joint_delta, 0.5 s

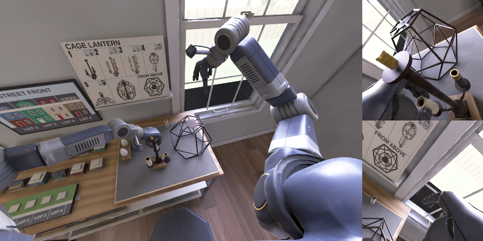R joints 46 88 -53 91 64 -97 34, 554 -241 414, 0 0 -100, 100 0 0, 96, tips 15 -12 123, 24 105 124, 6 106 125, -10 40 66, -21 39 59. L joints 32 82 -108 88 93 -36 -16, 484 17 133, -1 0 -100, -36 93 0, 16, tips 15 -31 124, 24 -61 126, 7 -63 125, -10 -42 56, -22 -42 51. Torso joints 644. Base. Camera 111 -23 704, 65 -19 -74, -28 -96 0

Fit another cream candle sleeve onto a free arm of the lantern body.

R500500500500500500500500t500500500i499500500m500500500r500500499l500500500 L500494495497491506506507t500504500i500496500m500495500r500501500l501500500
